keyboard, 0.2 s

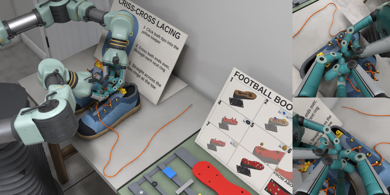R -147 887 939, 64 68 35, -39 69 -61, 7, tips 0 24 111, 6 1 144, -5 1 144. L -131 884 954, -20 81 -55, -80 -46 -38, 14, tips 0 -28 101, 7 -3 145, -8 -4 146. Base. Camera 1000, 0 70 72, 100 0 0

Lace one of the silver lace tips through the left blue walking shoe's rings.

R> z9 L> x8 index -5 3 -3 middle 6 4 -4
